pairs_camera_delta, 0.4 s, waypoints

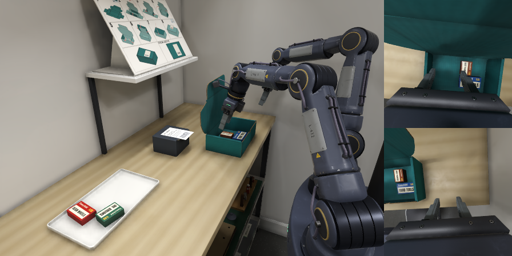R 341 -128 1223, -26 84 47, 45 -33 83, 41. L 136 -20 1048, -25 82 52, 45 -38 81, 62. Base. Camera 528, -1 -91 -42

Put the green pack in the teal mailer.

R: position x=+0 y=+0 z=+0 rotation rx=+0.1 ry=+0.0 rz=+0.0 | L: position x=-34 y=+42 z=-89 rotation rx=-1.5 ry=+1.3 rz=-2.3 grip=+11
